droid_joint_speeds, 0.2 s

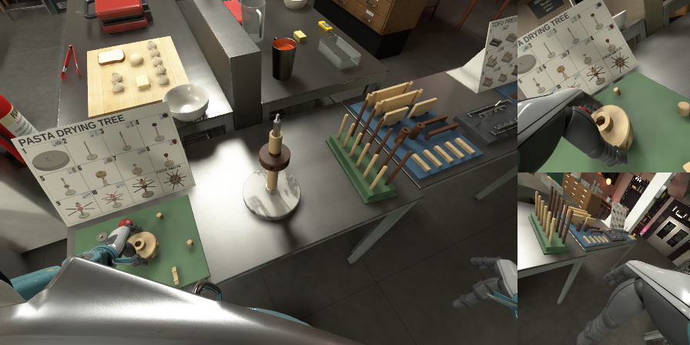R joints 19 80 -67 123 3 -53 114, 329 -378 194, 9 15 -98, 87 -50 0, 96, tips 15 -12 123, 21 106 124, 4 106 125. L joints -31 50 -22 96 -25 -33 115, 242 415 46, 15 -19 -97, -78 -63 0, 81, tips 15 0 125, 21 -96 126, 4 -95 125. Torso joints 520. Base. Camera 89 20 767, 56 16 -81, 27 -96 0

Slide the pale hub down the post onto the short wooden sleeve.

[0.00, -0.02, 0.00, -0.03, 0.00, 0.01, -0.01, 0.00, 0.000, 0.000, 0.000, 0.000, 0.000, 0.000, 0.000, 0.000, 0.000, 0.14, 0.53, -0.26, 0.58, 0.39, -0.30, -0.22, 0.31, 0.000, 0.000, 0.000, 0.000, 0.000, 0.000, 0.000, 0.000, 0.000, 0.007, 0.000, 0.000, 0.00]
